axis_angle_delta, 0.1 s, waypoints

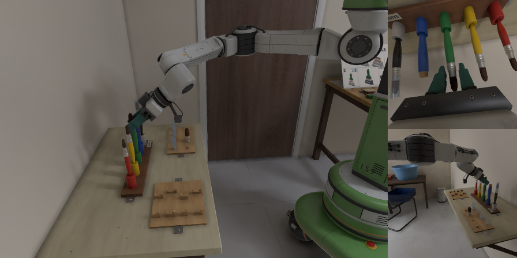R 1014 -278 170, 72 -30 -63, 39 92 0, 32. Camera 1158 489 526, -39 -80 -46, -89 46 -4

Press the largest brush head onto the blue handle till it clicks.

position: -3.1 0.5 1.0; rotation: 0.49 0.10 -0.87 0.7; gripper: 3.6
